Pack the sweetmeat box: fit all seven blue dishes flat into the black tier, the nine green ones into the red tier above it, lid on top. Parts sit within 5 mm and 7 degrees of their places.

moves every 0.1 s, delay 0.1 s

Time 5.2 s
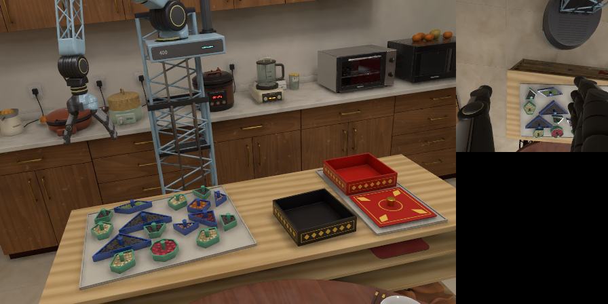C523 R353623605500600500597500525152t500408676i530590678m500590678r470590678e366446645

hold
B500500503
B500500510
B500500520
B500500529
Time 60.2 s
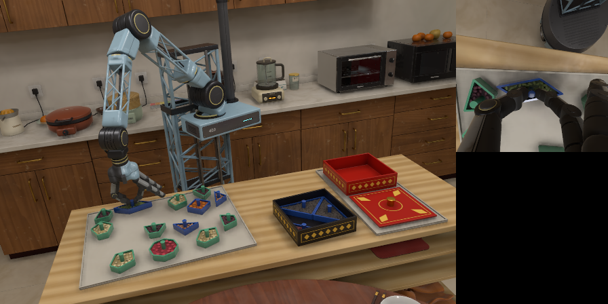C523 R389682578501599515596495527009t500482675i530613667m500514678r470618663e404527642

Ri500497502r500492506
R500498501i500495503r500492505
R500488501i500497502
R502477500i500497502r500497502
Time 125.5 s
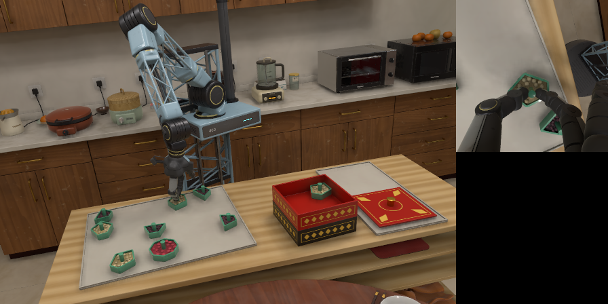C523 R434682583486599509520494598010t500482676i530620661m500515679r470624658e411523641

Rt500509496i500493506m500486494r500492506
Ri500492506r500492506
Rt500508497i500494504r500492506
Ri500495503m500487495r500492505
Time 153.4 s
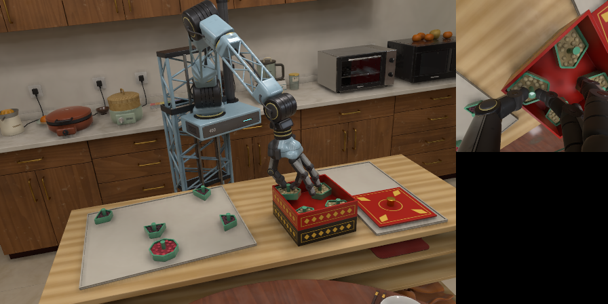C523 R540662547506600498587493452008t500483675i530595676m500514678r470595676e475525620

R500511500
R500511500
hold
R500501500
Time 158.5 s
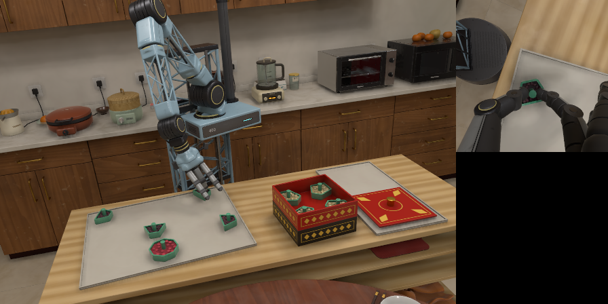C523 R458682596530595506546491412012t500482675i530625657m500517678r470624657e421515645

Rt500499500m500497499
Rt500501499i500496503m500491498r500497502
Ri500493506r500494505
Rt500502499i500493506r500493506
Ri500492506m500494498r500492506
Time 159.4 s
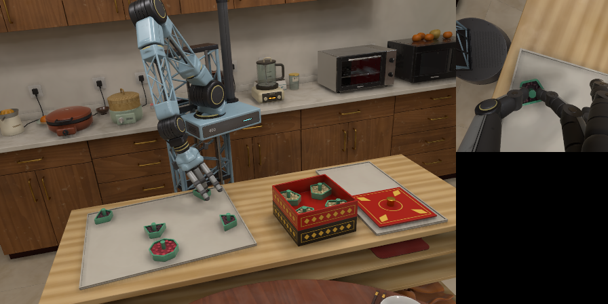C523 R458682596530595506546491412010t500483675i530612667m500516678r470613667e421515645

R500477500m500495498r500496502e505487519
R502463498500499500500r500501500
R506455495500498500500r500502499
R515453489500496500500i500501499
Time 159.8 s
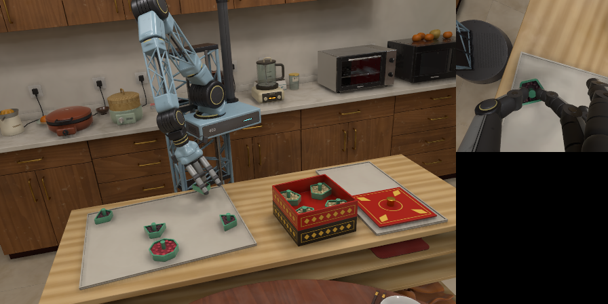C523 R458673596530595506547491412010t500482675i530609669m500516678r470608669e424510653

R524456482500493500500
R532464474501490499500
R537473469501488499500
R541482467501487499500t500503499i500499501r500499501
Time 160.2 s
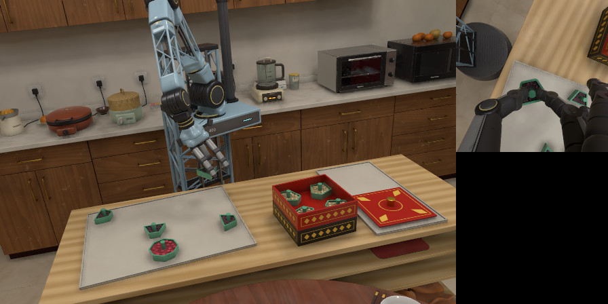C523 R468655589529595508555490417010t500482675i530609668m500516678r470609669e434503660

R543488466500487500500i500498501
R544494465500487500500i500498502r500498501
R544498465500487499500i500498501r500498501e504520463
R544500465499486499500e505522461
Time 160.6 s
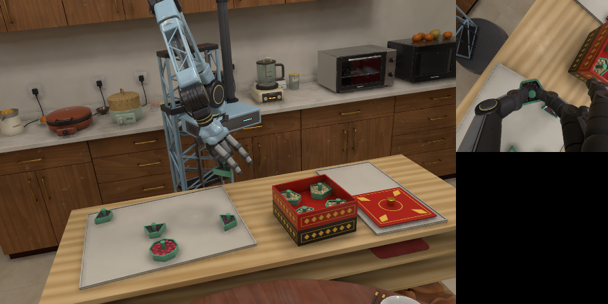C523 R486649575526595515570491429010t500482675i530608669m500516678r470608669e439508648

R544500466499486500500e510522462
R545499466499487500500
R545500466499487499500
R544500466499487499500
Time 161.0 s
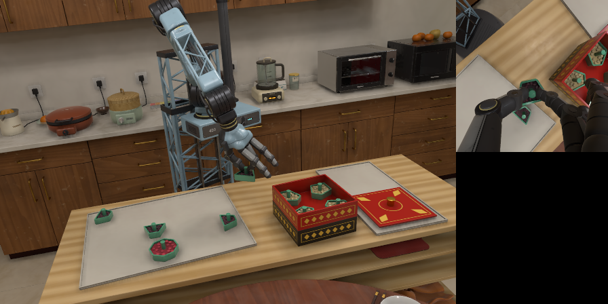C523 R506649561523595520583491446010t500482675i530607670m500516678r470607670e443518631

R544500466500487500500
R544500465500487500500
R544501465499487500500
R544501466499486500500
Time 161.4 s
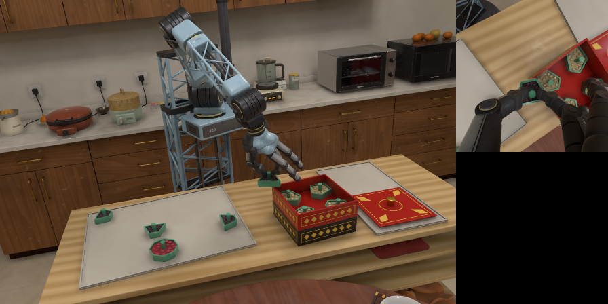C523 R525649546519595525593491463010t500482675i530607670m500516678r470607670e454531615

R545500466499486499500
R544501466499487499500
R542501466499488500500
R540501469499488500500
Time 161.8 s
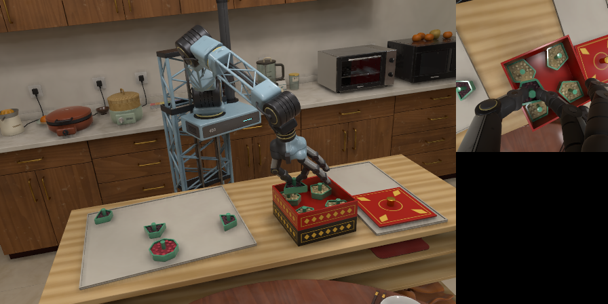C523 R545649532514595528598490484010t500482675i530607670m500516678r470607670e470547601

R536502472499489500500
R528504478499492500500
R521508484499494500500
R512507491499496500500
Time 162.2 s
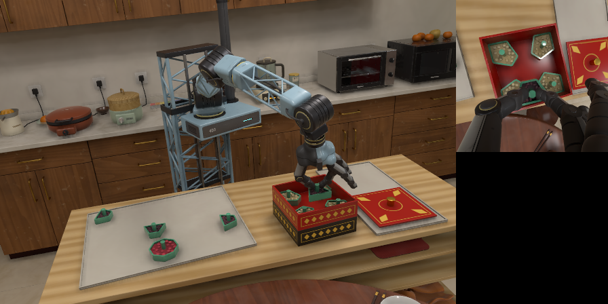C523 R561650521509595530600491499010t500482675i530607670m500516678r470607670e489566594

R505503496
hold
hold
R499505500499501501500
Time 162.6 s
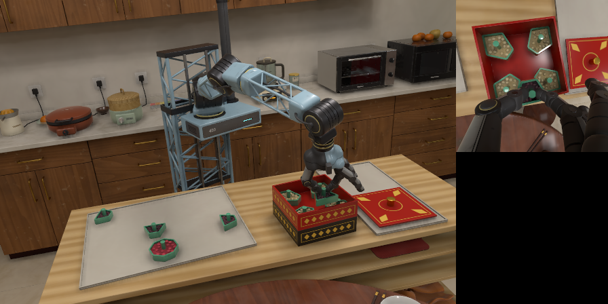C523 R564652518508595530600491503010t500482675i530607670m500516678r470607670e495571593

R499510500498501501500
R500515500e495503498
R500518500
R500518499
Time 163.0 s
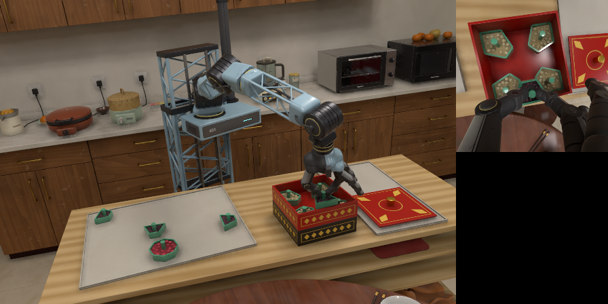C523 R564656518507596528600492503010t500482675i530607670m500516678r470607670e494572593

R499514500
R499512500
R500512500
R501512500
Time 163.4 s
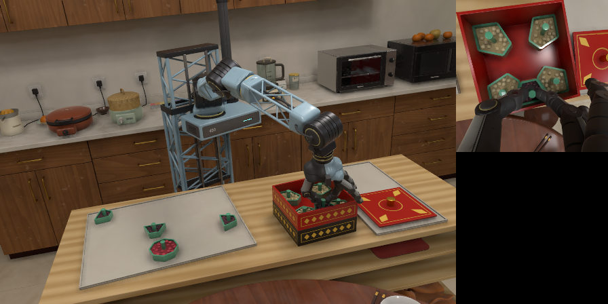C523 R564663518507596528600492502010t500482675i530607670m500516678r470607670e493575591

R500510501
R499506500
hold
hold
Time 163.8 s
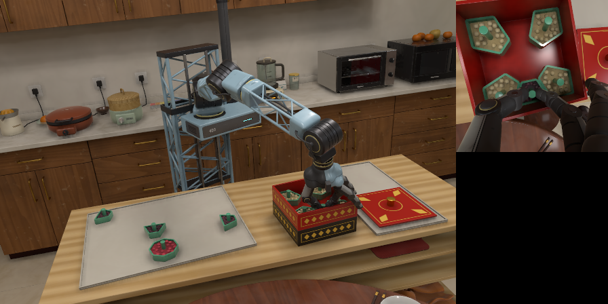C523 R564667518507596528600492502010t500482675i530607670m500515678r470607670e493576591

hold
Rt500502499m500498499
R500498500t500501500m500499500
R500497500t500499500m500501500
R500494500
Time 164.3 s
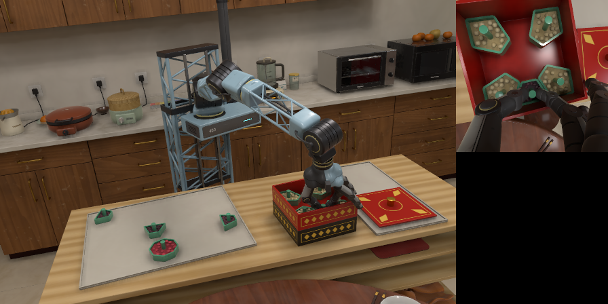C523 R564667518508596528600491502011t500482676i530607670m500516678r470607670e493576591

R500486501t500498500m500501500
R497478501t500498500m500501500
R483477503498499500500t500496500i500506496m500504500r500506496
R467481505496498500500i500512492r500511492
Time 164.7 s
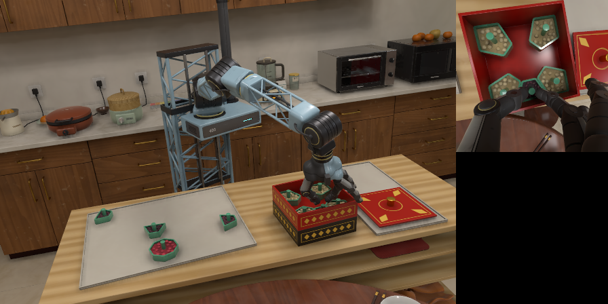C523 R563661518508596528600491503014t500480676i530607670m500518678r470607670e493573592

R454486508495497500500i500512492r500513491
R449492508494496500500i500510492r500510492e453462514
R446497508494497499500t500499500i500507494r500508494
R445498509494497499500
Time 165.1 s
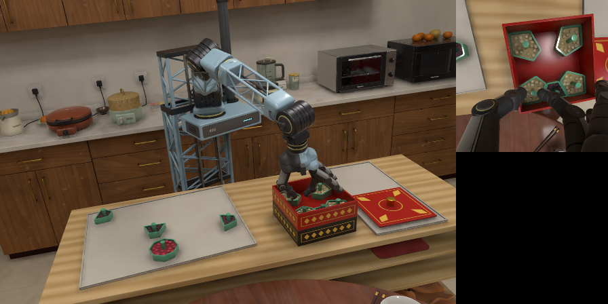C523 R543656520507598520599491508020t500478676i530620661m500521678r470620660e476557596

R446498509494497499500i500504497
R447498509494496500500
R445499508495496500500
R445500508495497499500
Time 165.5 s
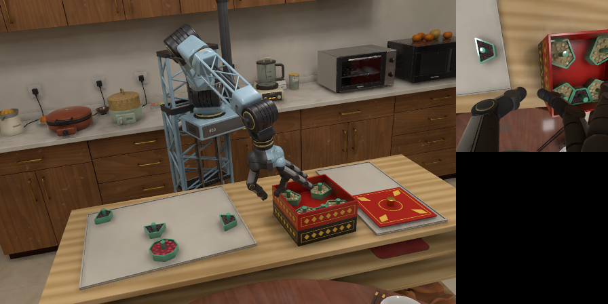C523 R519656523507599511599491514020t500477676i530625657m500521678r470624657e458543604

R445500509494497499500
R445499509494497499500
R446499509494497499500e466485524
R446500508494497499500r500500499e466488524
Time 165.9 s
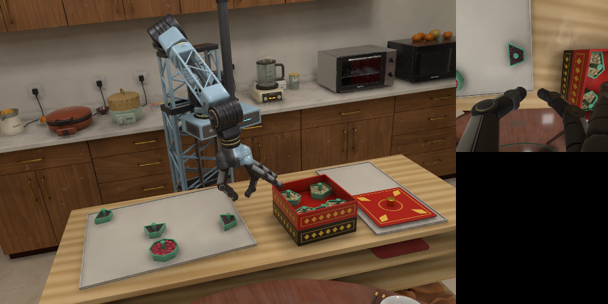C523 R495655526509600502598490519020t500477676i530625657m500521678r470624657e442534614

R445500508494497499500e467489525
R446500509494497499500r500501499e468490525
R445500509494497499500
R445500509494496499500
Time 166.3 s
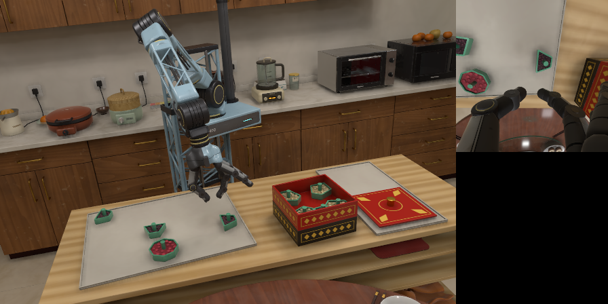C523 R471656529511599493596491525020t500477676i530625657m500521678r470625656e427529624

R446501509494496499500
R446502508494497498500
R446504508495497498500
R446508508495497498500
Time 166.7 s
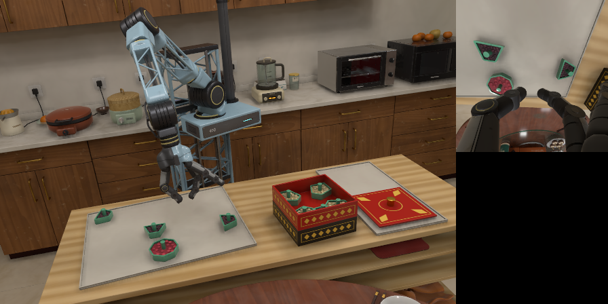C523 R448656531515598485595490531020t500477676i530625657m500521678r470625657e413527635

R448515508494497498500
R451521508494497498500
R459528506495498499500
R469534505497499499500
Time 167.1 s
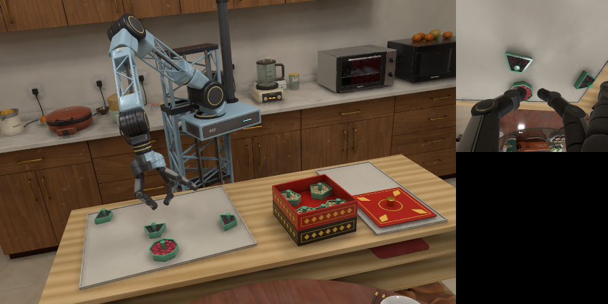C523 R426663534519596478593490536020t500477676i530625657m500521678r470625657e398532643

R482532503
R492525501499500500500
R499514500
hold
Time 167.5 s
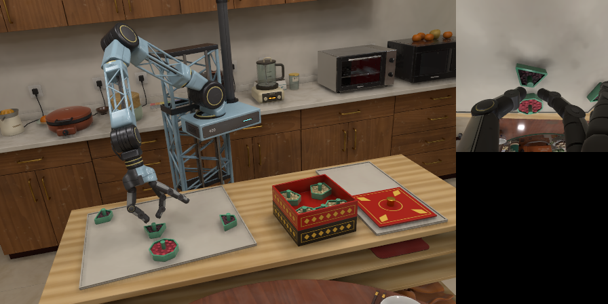C523 R419676534520595477592490537020t500477676i530625657m500521678r470625657e390540642

hold
hold
R500506499
R499512499
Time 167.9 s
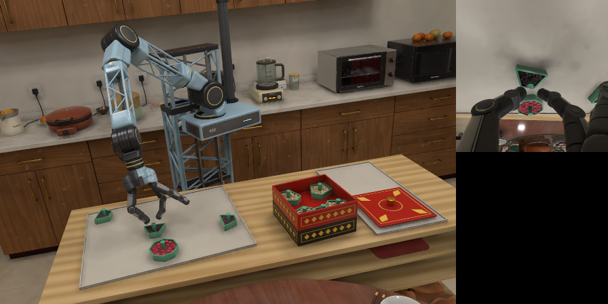C523 R419676534520595476592490537020t500477676i530625657m500521678r470625657e390540641

R499514499
R499512500
R500507501
hold
